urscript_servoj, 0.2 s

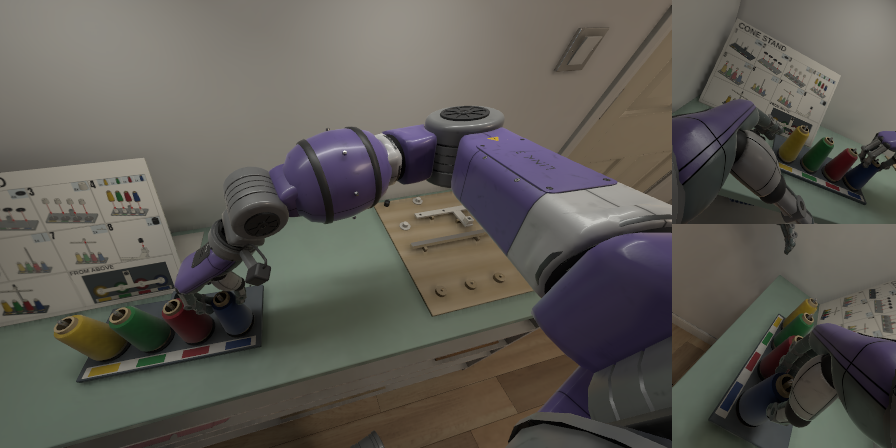R joints 111 33 -95 117 72 -49 17, 415 49 114, -1 0 -100, 30 95 0, 34, tips 15 20 124, 24 70 126, 6 69 125, -10 43 56. L joints 136 120 -119 104 146 -56 -15, 337 394 176, 6 -86 -50, -100 -7 0, 96, tips 15 12 123, 21 -106 124, 4 -106 125, -13 -107 122. Torso joints 410. Base. Head -29 46. Camera 164 -39 491, 61 -34 -72, -48 -87 0
servoj([1.9451, 0.5740, -1.6571, 2.0468, 1.2514, -0.8574, 0.2905]) # right
rq_move(163) # right
set_thumb([0.015, 0.020, 0.124]) # right
set_index([0.024, 0.070, 0.126]) # right
set_middle([0.006, 0.069, 0.125]) # right
set_ring([-0.010, 0.043, 0.056]) # right
servoj([2.3804, 2.0869, -2.0804, 1.8200, 2.5538, -0.9703, -0.2687]) # left
rq_move(0) # left
set_thumb([0.015, 0.012, 0.123]) # left
set_index([0.021, -0.106, 0.124]) # left
set_middle([0.004, -0.106, 0.125]) # left
set_ring([-0.013, -0.107, 0.122]) # left
set_torso([0.410])
set_base([0.000, 0.000, 0.0000])
set_head([-0.5056, 0.7998])

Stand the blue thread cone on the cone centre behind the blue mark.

servoj([1.9461, 0.5737, -1.6573, 2.0402, 1.2709, -0.8526, 0.2598]) # right
rq_move(157) # right
set_thumb([0.015, 0.019, 0.124]) # right
set_index([0.024, 0.072, 0.126]) # right
set_middle([0.006, 0.071, 0.125]) # right
set_base([0.000, 0.000, -0.0002])
set_head([-0.5031, 0.7993])
